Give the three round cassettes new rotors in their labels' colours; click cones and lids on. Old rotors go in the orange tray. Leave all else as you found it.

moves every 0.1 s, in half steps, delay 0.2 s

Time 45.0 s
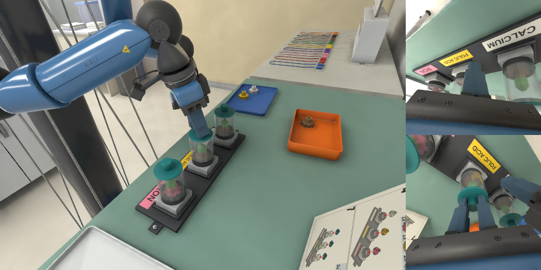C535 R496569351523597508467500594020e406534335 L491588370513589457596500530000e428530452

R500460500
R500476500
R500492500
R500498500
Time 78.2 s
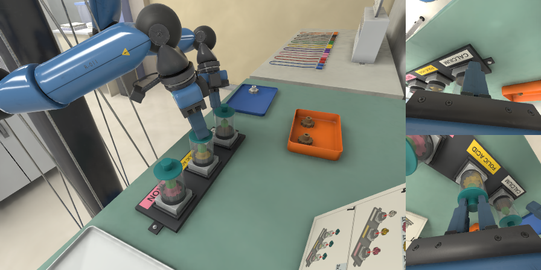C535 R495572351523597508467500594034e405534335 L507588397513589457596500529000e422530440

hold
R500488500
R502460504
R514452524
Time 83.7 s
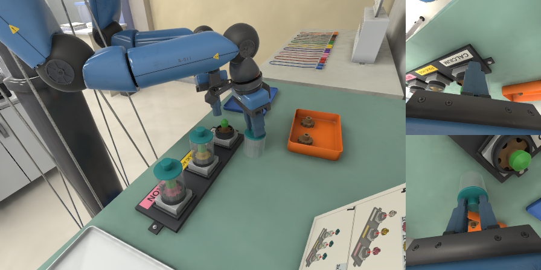C535 R531584366523597508467500594036e440526343 L507588397513589457596500529000e421530440

R500498500
R500482500
R495464503
R473464513497500508500
R449476528495500516500
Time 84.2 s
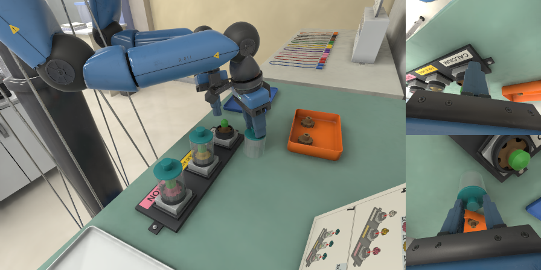C535 R531581366523597508467500594036e440526343 L507588397513589457596500529000e422530440

R434490538491500522500
R428500540490500525500
R439502535493500521500
R455502527495500516500
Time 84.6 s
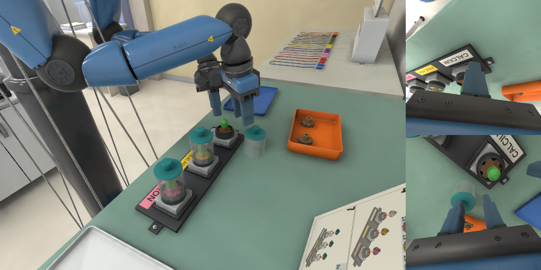C535 R519577373510599503467500594036e438526346 L507588397513589457596500529000e422530440

R476500514498500510500
R493500504
hold
hold
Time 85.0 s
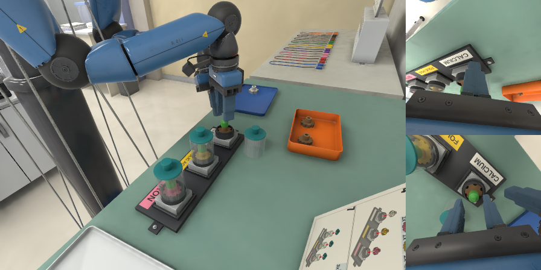C535 R511577378500600500467500594036e437526348 L507588397513589457596500529000e422530440

L501504479487500496500
L505510462473500491500
L505516462476500492500
R500502500 L504520467481500494500
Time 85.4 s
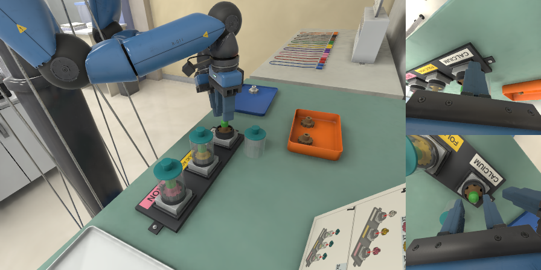C535 R511577377500600500467500594036e437526348 L507589392516584448596500529000e421530440

R500514500 L504518480
R500528500 L502514495
R500534500 L500512500
R499530498 L498514501
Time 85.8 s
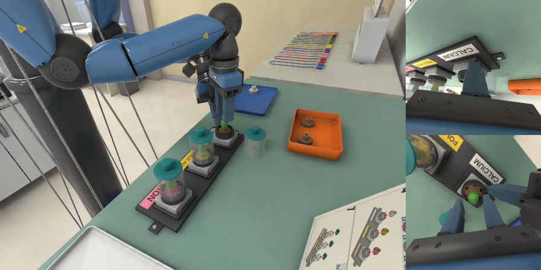C535 R511579377500600500467500594036e437526348 L508593388518579442596500529000e421530440

R499518498
R502506499
L499514498
R502500499500500500464
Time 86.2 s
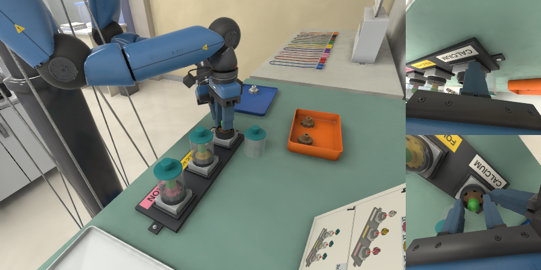C535 R511585377500600500467500594036e437526348 L508593388519578441596499530000e421530440

R502500499
hold
hold
hold
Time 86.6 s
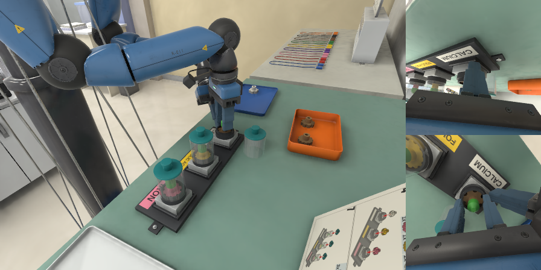C535 R511585377500600500467500594021e437526348 L508593388519578441596499529000e421530440

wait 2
R503496501
R503490501
R502486499
R502488499
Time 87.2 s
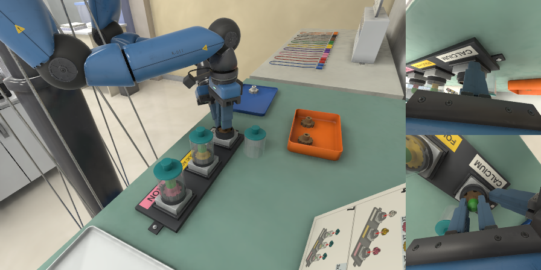C535 R511584377500600500467500595020e437526348 L508593388519578441596500529000e421530440

R502488499
R502486499
R502492499
hold
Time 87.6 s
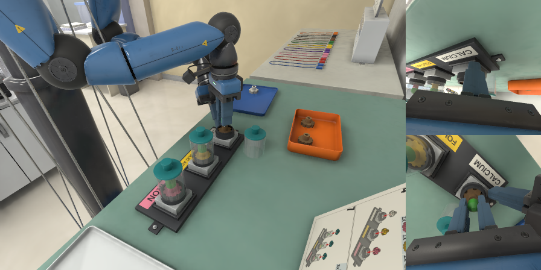C535 R511581378500600500467500594020e437526348 L508593388519578441596499530000e421530440

hold
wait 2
R505502497
hold
hold
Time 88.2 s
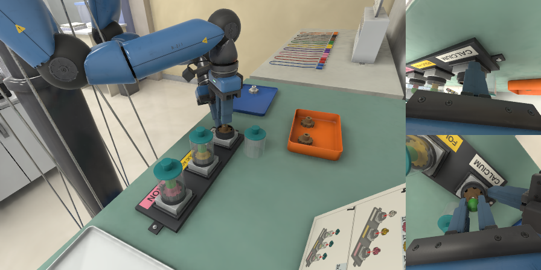C535 R511581377500600500467500594020e437526348 L508593388519578441596500530000e421530440

hold
R504488480 L497494504514500506500
R508476458 L496476509528500511500
R510480430 L499458507534500510500
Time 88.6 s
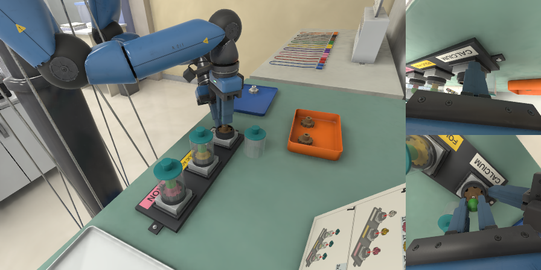C535 R511580376500600500467500594020e437526347 L508593388517581444596500529000e422530440

R511492410 L499456503535500512500
R512498400 L503460487535500512500
R513498402 L507468474535500512534
R512498416 L512478465535500512500
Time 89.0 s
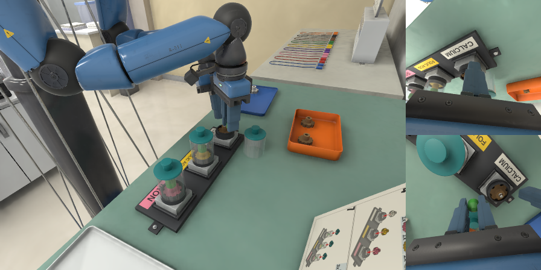C535 R514577357500600501467499594020e436527341 L508584388510594467596500530000e430532442

R509498437 L512486461535500512500
R505498466 L510488462532500511500
L508486467529500508500
L504490480518502504500
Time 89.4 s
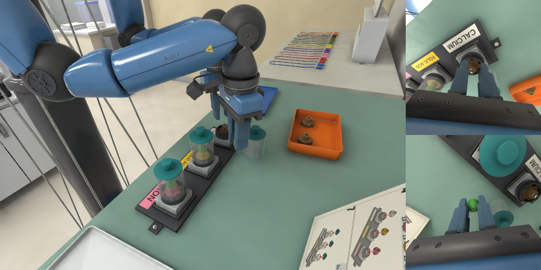C535 R516576343500600501467499594020e437527337 L510580380502600492595500530034e447534433

hold
hold
hold
R500500500
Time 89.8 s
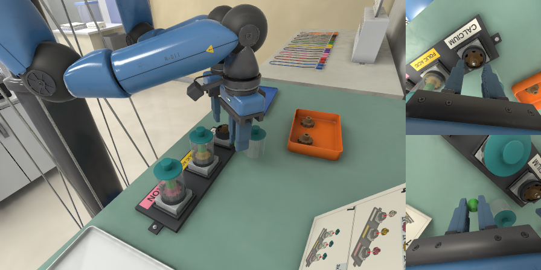C535 R516576343500600500467500594020e437527337 L511579377500600501596500529034e451533429

hold
L502510499
L502524499
L502534499
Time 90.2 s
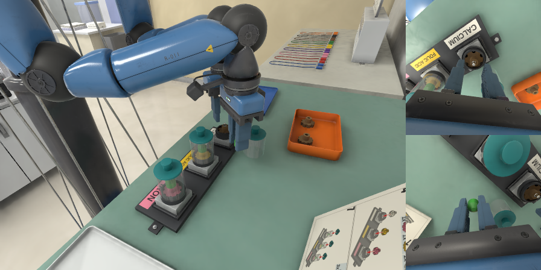C535 R516576343500600500467500594020e437527337 L511581377500600500596500529034e451533429

L502538499
L500530500
hold
L500502500
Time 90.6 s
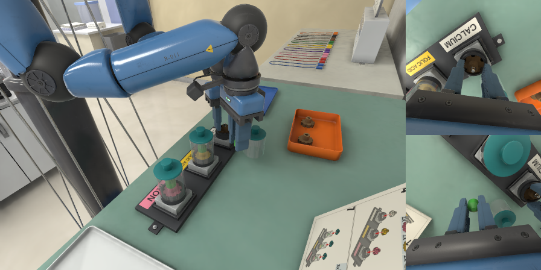C535 R516576343500600500467500594020e437527337 L511587377500600500596500529034e451533429

L500500500500500500466
hold
L500498500
hold
hold
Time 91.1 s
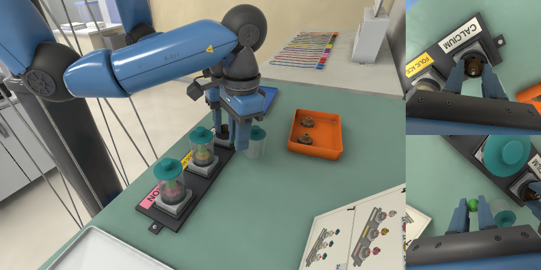C535 R516576343500600500467500594020e437527337 L511588377500600500596500529028e451533429

hold
L500498500
L500486500
L500470500
L502450499
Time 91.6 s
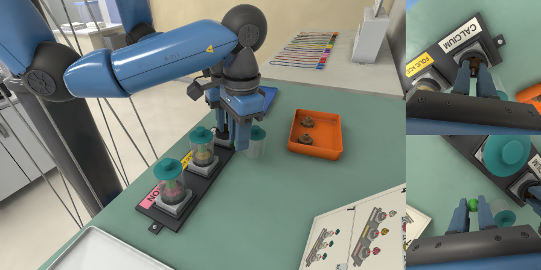C535 R516576343500600500467500594020e437527337 L511587377500600500596500529017e451533429

L510438502
L543458505
L580488507
L598508509
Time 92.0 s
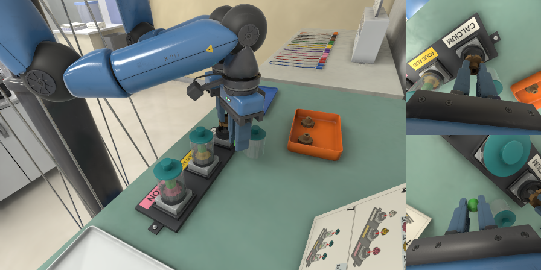C535 R516576343500600500467500594020e437527337 L514576377500600500596500529017e455533427

L601514510
L599516511
L599516511
L599514511
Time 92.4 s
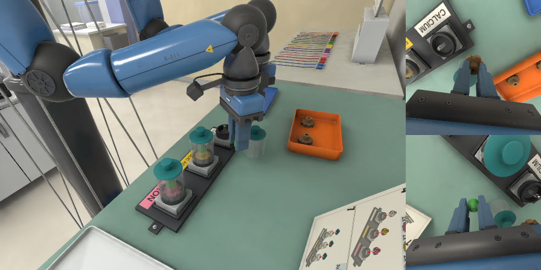C535 R516576343500600500467500594020e437527337 L538578380499600500596501529017e470529420

L598514509
L598516509
L597516510
L584514507
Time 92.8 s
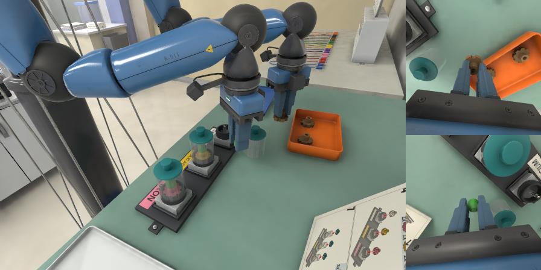C535 R516576343500600500467500594020e437527337 L557581382499600500596501529017e488521415

L564510506
L533504504
L509500500
hold
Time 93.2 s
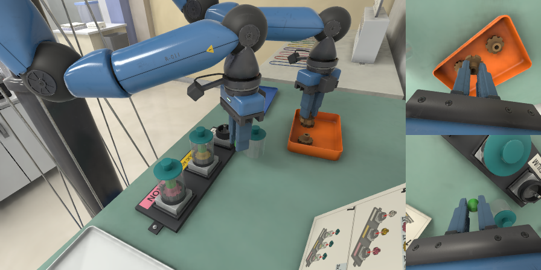C535 R516576343500600500467500594020e437527337 L574584384499600500596500529017e501511412

hold
L500518500
L500538500
L498542501
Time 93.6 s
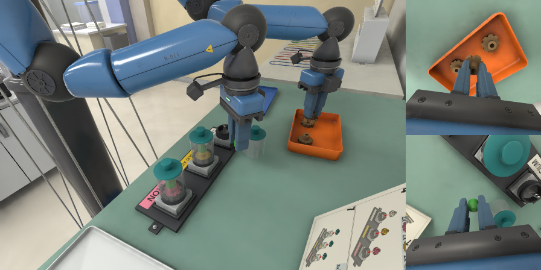C535 R516576343500600500467500594020e437527337 L574586384500600500596500529017e501511412

L498540501
L498530501
L498518501500500500511
L498510501
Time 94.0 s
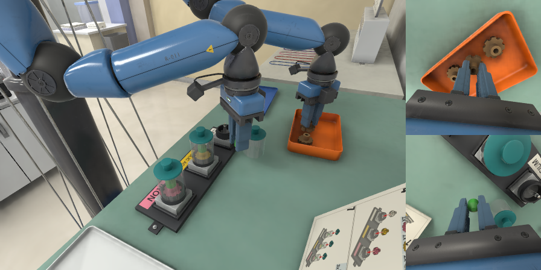C535 R516576343500600500467500594020e437527337 L574594384500600500596500529017e504508411

hold
hold
hold
hold
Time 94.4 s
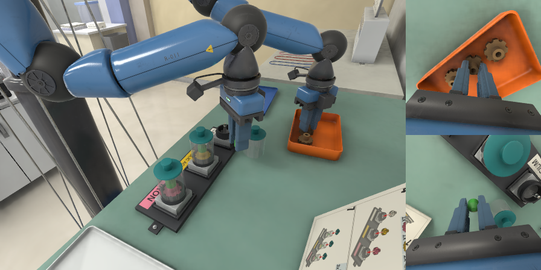C535 R516576343500600500467500594020e437527337 L574596384500600500596500529028e505507411

L500494500
L500472500
L497452508500500500510
L487456538
L477470570
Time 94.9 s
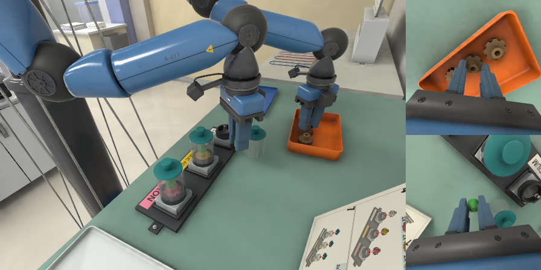C535 R516576343500600500467500594020e437527337 L574592384500600500596500529028e502510412

L470486587
L467496595
L469502598
L470504596
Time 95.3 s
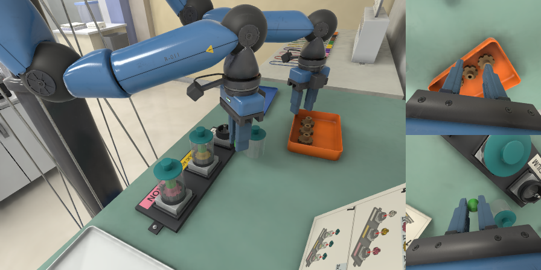C535 R516576343500600500467500594020e437527337 L569586399500600500596500529038e491520422

L469504594
L469502594
L468502597
L470502596
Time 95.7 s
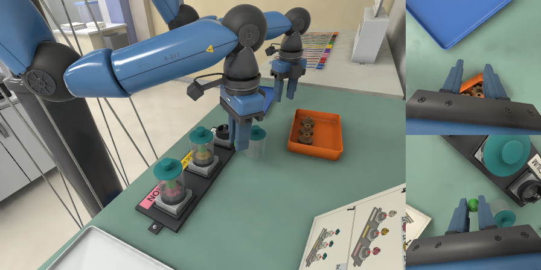C535 R516576343500600500467500594020e437527337 L562587421500600500596500529038e482526431

L469502594
L469502594
L469502594
L471502590
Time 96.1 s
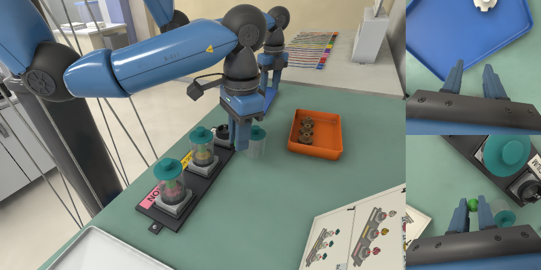C535 R516576343500600500467500594020e437527337 L554587445500600500596500529038e475529437

L474502578
L481500561
L489500532
hold
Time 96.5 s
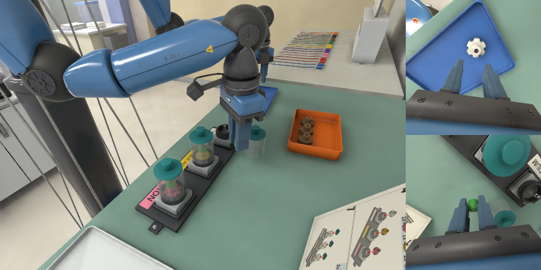C535 R516576343500600500467500594020e437527337 L549588461500600500596500529038e472529441

L500498500
hold
hold
L500500500
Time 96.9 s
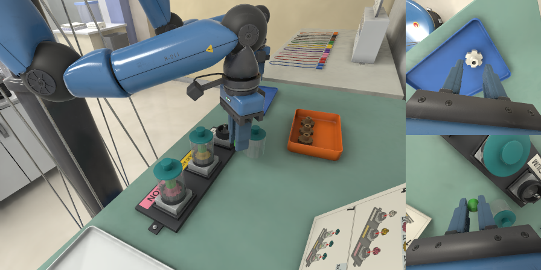C535 R516576343500600500467500594020e437527337 L548587463500600500596500529038e472529442

L500510500
L502524499
L502534499
L503538501
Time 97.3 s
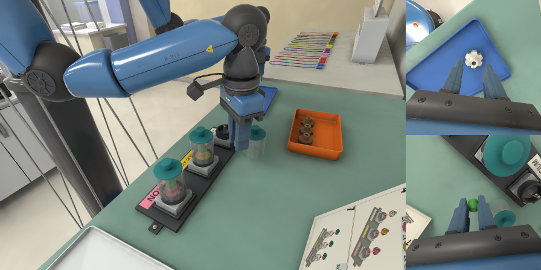C535 R516576343500600500467500594020e437527337 L548590463500600500596500529038e472529442

L500528500
L498512501
hold
hold
